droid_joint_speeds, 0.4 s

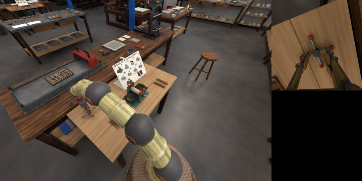R joints -24 44 24 60 0 51 107, 706 299 40, 0 1 -100, 99 12 0, 46. Torso joints 269. Base. Head -29 48. Camera 50 158 898, 58 -32 -75, -48 -88 1

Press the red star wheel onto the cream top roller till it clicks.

[0.00, 0.01, -0.01, -0.01, -0.01, 0.02, 0.01, 1.00, 0.000, 0.000, 0.000, 0.000, 0.00, 0.00]
